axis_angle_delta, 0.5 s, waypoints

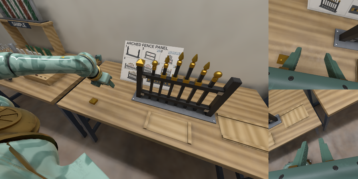R 408 -463 394, 50 0 -86, 0 -100 0, 28. L 460 432 161, 49 11 -87, 22 -98 0, 59. Base. Head 35 44. Camera 179 48 552, 59 42 -69, 58 -82 0

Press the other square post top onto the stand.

right position: 0.0 0.0 0.0; rotation: -0.87 0.35 -0.35 0.1
left position: -6.5 9.9 -10.0; rotation: -0.16 -0.07 -0.98 1.8
